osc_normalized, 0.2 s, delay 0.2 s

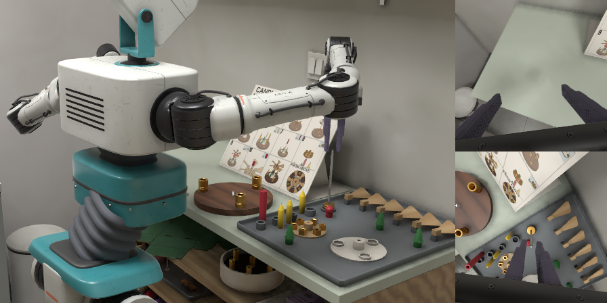R 559 -183 187, 0 0 -100, 70 -71 0, 20. L 371 474 159, 47 17 -87, 34 -94 0, 128. Base. Camera -683 -1168 618, 64 72 -28, 75 -66 2

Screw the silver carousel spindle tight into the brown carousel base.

[0.000, 0.000, -0.229, 0.000, 0.000, 0.000, 0.69, 0.000, 0.000, 0.000, 0.000, 0.000, 0.000, -1.00, 0.000, 0.000, 0.000]
